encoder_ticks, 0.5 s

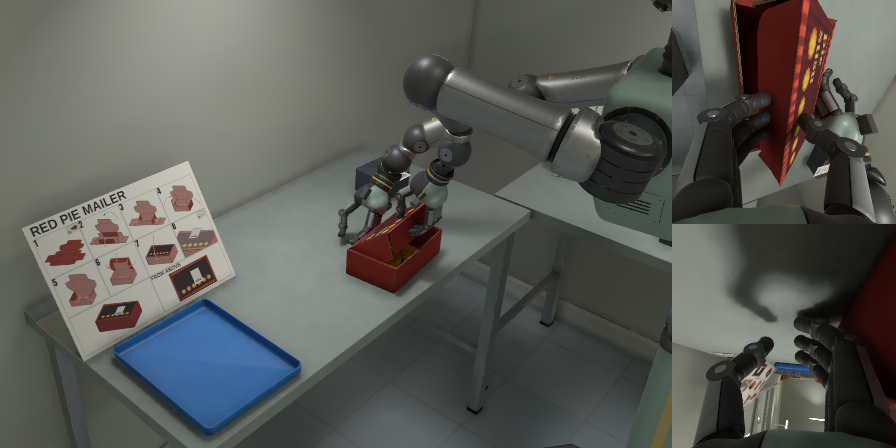R joints 73 7 -117 38 -21 29 -34, 718 16 36, 20 61 -77, -98 13 -15, 23, tips 0 -21 145, 23 20 147, 0 20 147, -23 20 147. L joints 103 5 -124 102 -57 -18 4, 552 9 140, 40 0 -92, 92 -1 40, 31, tips 0 25 145, 23 -24 146, 0 -24 147, -23 -24 147. Torso joints 815. Base. Camera -133 1375 1051, 47 -71 -52, -83 -56 2
2879,2126,721,2480,1812,2382,1666,23,0,-21,145,23,20,147,0,20,147,-23,20,147,3215,2108,633,3203,1401,1846,2093,31,0,25,145,23,-24,146,0,-24,147,-23,-24,147,815,0,0,2048

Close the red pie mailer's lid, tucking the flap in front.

2878,2125,721,2478,1812,2383,1666,24,0,-22,145,23,21,147,0,20,147,-23,20,147,3214,2108,632,3201,1402,1845,2092,17,0,23,145,23,-23,146,0,-22,146,-23,-22,146,815,0,0,2048
